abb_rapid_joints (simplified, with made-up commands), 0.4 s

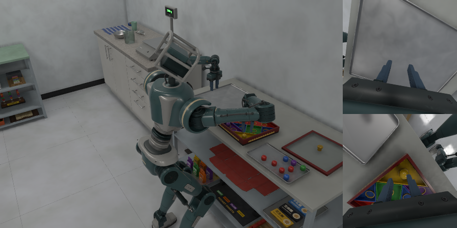R joints 106 46 -115 113 -85 73 3, 417 -188 75, 1 0 -100, -88 47 -1, 36. L joints 96 49 -94 87 -86 90 139, 519 280 132, 1 0 -100, 98 20 1, 43. Torso joints 338. Base. Camera -672 -1299 1118, 40 76 -52, 87 -49 -5
T_ROB_R: MoveAbsJ [106.2,45.6,-115.4,113.4,-85.5,73.0,3.0], v10, fine, tool0;
T_ROB_R: g_MoveTo 36.1;
T_ROB_L: MoveAbsJ [96.3,48.8,-94.4,86.6,-85.9,90.1,139.5], v10, fine, tool0;
T_ROB_L: g_MoveTo 42.7;
Set_torso [337.7];
Set_base [0.0,0.0,0.0];

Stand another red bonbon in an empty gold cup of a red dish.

T_ROB_R: MoveAbsJ [110.5,64.8,-120.3,118.1,-88.5,75.9,-10.8], v300, fine, tool0;
T_ROB_L: MoveAbsJ [96.3,48.7,-94.4,86.6,-86.0,90.2,139.5], v10, fine, tool0;
Set_base [0.0,0.1,0.0];
